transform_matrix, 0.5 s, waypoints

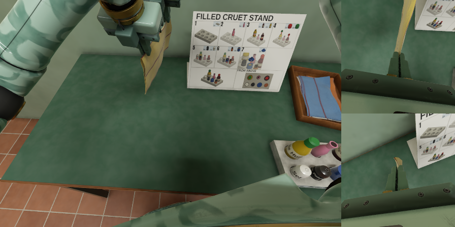R 658 -139 1100, 44 -25 -86, -48 -88 1, 2. L 503 -46 1099, 37 -21 -91, -49 -87 0, 2. Base. Head -15 56. Camera 149 -18 1326, 54 -15 -83, -26 -97 0
right matrix: 0.758 -0.483 0.438 0.658 -0.414 -0.875 -0.250 -0.139 0.505 0.008 -0.863 1.100; gripper: 0.002
left matrix: 0.792 -0.488 0.366 0.503 -0.442 -0.873 -0.207 -0.046 0.421 0.002 -0.907 1.099; gripper: 0.002
base: 0.000 0.000 0.000
head: -0.262 0.977

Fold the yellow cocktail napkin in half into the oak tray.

right matrix: 0.758 -0.483 0.439 0.658 -0.414 -0.875 -0.250 -0.140 0.505 0.008 -0.863 1.099; gripper: 0.006
left matrix: 0.792 -0.488 0.366 0.503 -0.442 -0.873 -0.206 -0.047 0.420 0.002 -0.907 1.099; gripper: 0.000
base: -0.043 -0.120 -0.019
